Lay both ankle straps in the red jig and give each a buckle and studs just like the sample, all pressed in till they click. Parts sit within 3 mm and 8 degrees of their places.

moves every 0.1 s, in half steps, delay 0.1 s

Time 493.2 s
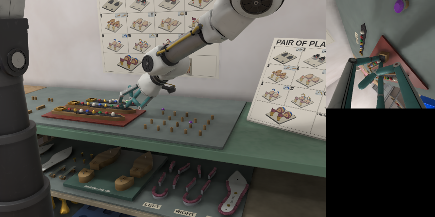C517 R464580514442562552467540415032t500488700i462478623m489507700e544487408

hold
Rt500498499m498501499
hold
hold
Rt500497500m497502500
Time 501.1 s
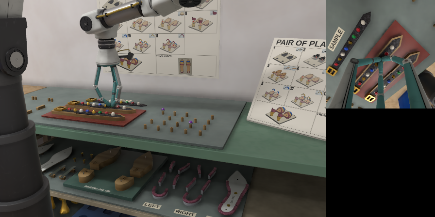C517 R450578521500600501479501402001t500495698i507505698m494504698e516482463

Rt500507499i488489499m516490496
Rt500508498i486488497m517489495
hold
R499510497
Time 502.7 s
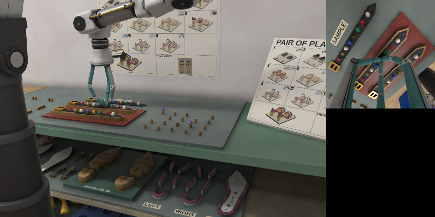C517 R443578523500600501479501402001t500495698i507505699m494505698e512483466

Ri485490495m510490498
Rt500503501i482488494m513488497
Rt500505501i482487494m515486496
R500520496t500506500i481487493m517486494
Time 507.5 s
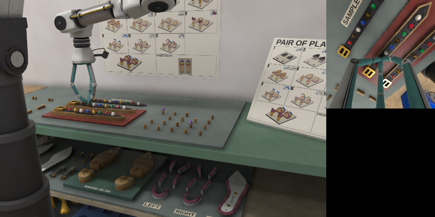C517 R425578530500600500479500402001t500495699i507504699m494503699e496484475

Rt500503500i490494497m508496497
Ri486491496m511494496
Rt500504501i484489496m514492496
Rt500505501i484488496m517490495
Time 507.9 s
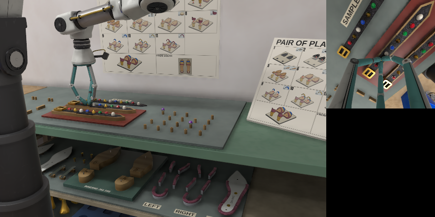C517 R425578530500600501479501402001t500495698i507505699m494504698e495485474

Rt500506501m518489494
R499506497
R499468497
R486458502
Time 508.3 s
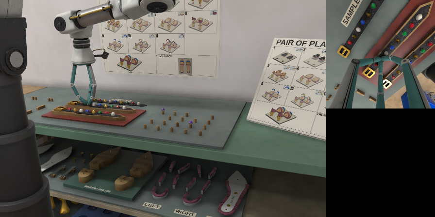C517 R425578530500600501479501402001t500494701i507504701m494503700e495485475

R463468513e477480520
R453488515t500502496i499503497m500501498
R463504511t500503496i499503498m500501499
R482514505
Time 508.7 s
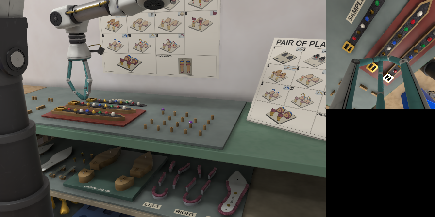C517 R421574532500600500479500402000t500493700i505500699m496502699e492482477

R496524500t500503499
R499534497
R498542499
R498538499i496499499m503498499
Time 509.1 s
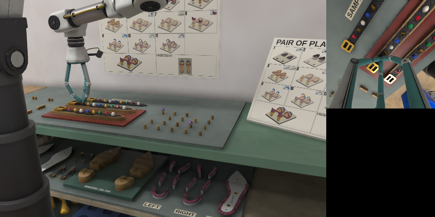C517 R419577533500600500479500402000t500494699i507503698m495504699e490484477

Rt500505498i491497498m505495498
R499530497t500507498i487495497m508492497
Rt500508498i482493496m511489497
Rt500510498m513486496
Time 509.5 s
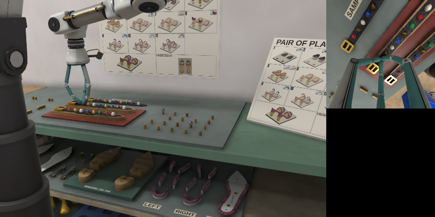C517 R419578533500600501479501402002t500494699i508504699m494505698e489484477

Rt500511498i481493496m514485496
R499522497t500512497i480493494m515484494
R500488496
R491460500
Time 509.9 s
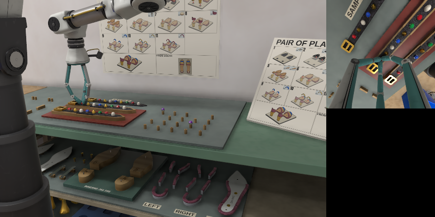C517 R419578533500600501479501402001t500495699i507504700m493502700e489484477

R457462515
R427474527t500499500i498497498m505503497
R430492521i502496498m505504497
R455500514
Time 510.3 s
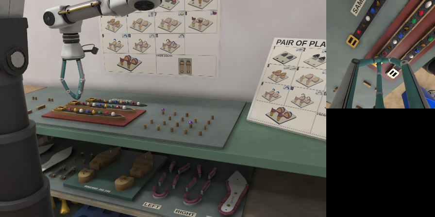C517 R413574535500600500479500402000t500496699i503505699m492500700e486482479

R485504504
R498508499
R499518497i498497499m505500499
R498530499
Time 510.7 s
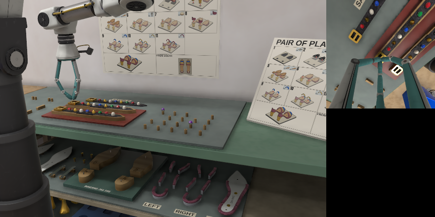C517 R410575536500600500479500402000t500495699i505504699m492502699e481483480

R496544498
R498548499
R501542498i497496499m506499499
Ri494493499m508498498
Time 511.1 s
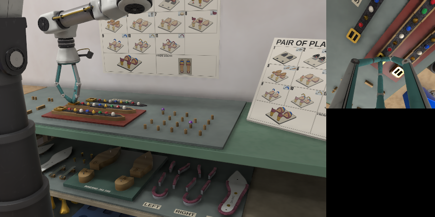C517 R409578536499600501479501402000t500495699i506504697m494502698e479485480

Rt500501499i492491500m511497499
Ri490489500m514497499
Rt500503498i492490502m515498500
Rt500503499i492490502m516500500
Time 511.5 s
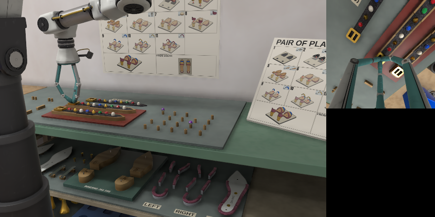C517 R409578536499600501479501402000t500494699i506503698m494501698e478485480

R504514502
R504474502
R494462479e527480504
R478468445t500503499i498500495m501500496
